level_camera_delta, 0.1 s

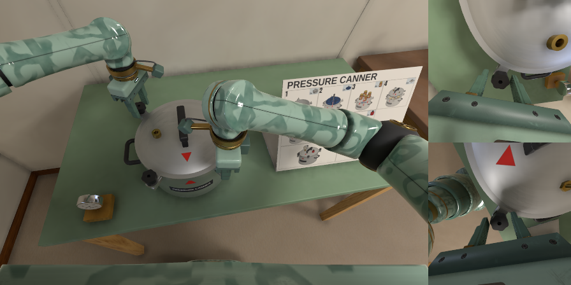R 27 440 229, 0 100 0, -1 0 100, 48. L -222 440 424, -1 100 1, -27 1 -96, 48. Base. Head 0 56. Camera 620, 0 83 56, 100 0 0

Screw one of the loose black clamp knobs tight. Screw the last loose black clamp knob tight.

R500501500500495500500 L500500500500496499500 B500500500 E500500
